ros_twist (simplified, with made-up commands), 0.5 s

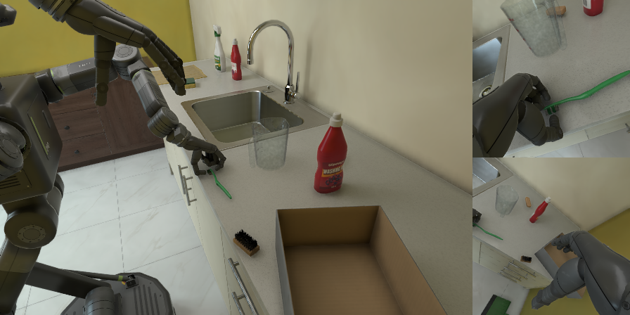R 331 -402 395, 0 0 -100, 100 0 0, 96, tips 15 -12 123, 21 106 124, 4 106 125, -13 107 122, -28 104 102. L 497 -112 0, 2 -27 -96, -100 -8 0, 17, tips 17 -25 107, 17 -70 108, 6 -43 74, -10 -40 66, -21 -39 59. Camera 314 -876 541, 29 80 -53, 93 -37 -6

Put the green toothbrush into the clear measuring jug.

right_twist: {linear: {x: -0.001, y: 0.000, z: 0.000}, angular: {x: 0.00, y: 0.00, z: 0.00}}
right_gripper: {position: 0.096}
right_thumb: {thumb_x: 0.000, thumb_y: 0.000, thumb_z: 0.000}
right_index: {index_x: 0.000, index_y: 0.000, index_z: 0.000}
right_middle: {middle_x: 0.000, middle_y: 0.000, middle_z: 0.000}
right_ring: {ring_x: 0.000, ring_y: 0.000, ring_z: 0.000}
right_little: {little_x: 0.000, little_y: 0.000, little_z: 0.000}
left_twist: {linear: {x: -0.002, y: -0.001, z: -0.006}, angular: {x: 0.00, y: 0.00, z: 0.00}}
left_gripper: {position: 0.017}
left_thumb: {thumb_x: 0.000, thumb_y: 0.000, thumb_z: 0.000}
left_index: {index_x: 0.000, index_y: 0.002, index_z: 0.000}
left_middle: {middle_x: 0.000, middle_y: 0.000, middle_z: 0.000}
left_ring: {ring_x: 0.000, ring_y: 0.000, ring_z: 0.000}
left_little: {little_x: 0.000, little_y: 0.000, little_z: 0.000}
